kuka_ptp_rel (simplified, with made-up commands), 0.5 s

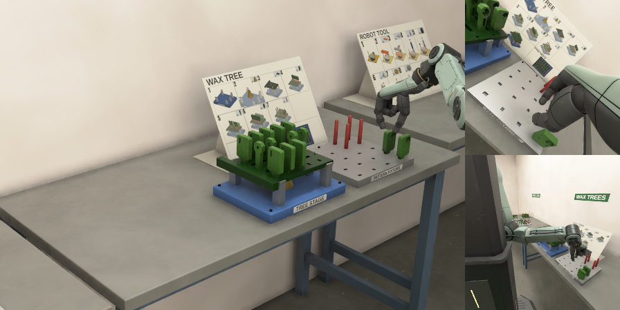R joints 107 7 94 31 -76 -55, 42 -511 123, 1 -6 -100, 59 -80 6, 10, tips 20 35 149, 21 77 150, 8 53 89, -13 48 79. Torso joints 824. Base. Camera 1071 1332 863, -26 -89 -38, -96 28 2

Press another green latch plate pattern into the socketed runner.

PTP_REL {A1 4.26, A2 2.90, A3 -10.60, A4 -1.47, A5 10.14, A6 1.64}
GRIP(10.3)
